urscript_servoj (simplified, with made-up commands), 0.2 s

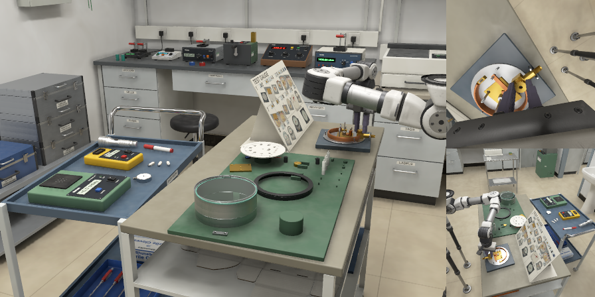R joints 4 99 90 109 82 87 1, 484 -407 61, 0 0 -100, -92 40 0, 22. Torso joints 614. Base. Camera 341 1399 632, 34 -87 -35, -93 -36 -2
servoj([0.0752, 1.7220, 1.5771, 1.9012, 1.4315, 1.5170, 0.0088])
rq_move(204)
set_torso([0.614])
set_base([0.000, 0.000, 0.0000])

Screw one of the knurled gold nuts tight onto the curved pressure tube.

servoj([0.0700, 1.7009, 1.5619, 1.9035, 1.4474, 1.5370, 0.5146])
rq_move(255)
set_base([0.000, 0.000, 0.0003])
